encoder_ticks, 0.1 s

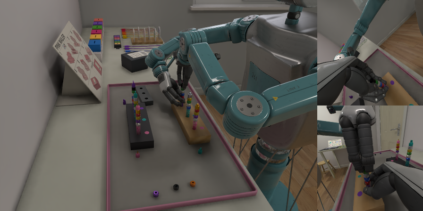R joints 78 44 -77 94 127 -62 -13, 437 -78 64, -65 35 -67, 48 88 0, 6, tips 15 37 124, 23 56 125, 6 59 125. L joints 88 13 -66 101 83 -76 -7, 438 -74 140, 0 1 -100, 0 100 1, 14, tips 15 -32 124, 23 -61 125, 6 -62 125. Torso joints 204. Base. Camera 686 693 547, -17 -83 -54, -98 18 3
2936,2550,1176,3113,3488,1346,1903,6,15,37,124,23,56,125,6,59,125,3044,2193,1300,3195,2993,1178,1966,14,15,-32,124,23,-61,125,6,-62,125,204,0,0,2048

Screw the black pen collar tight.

2936,2550,1176,3113,3488,1346,1903,0,15,50,119,22,52,123,5,52,122,3060,2204,1263,3315,2789,1147,2384,22,15,-28,124,23,-64,125,6,-66,125,204,0,0,2048
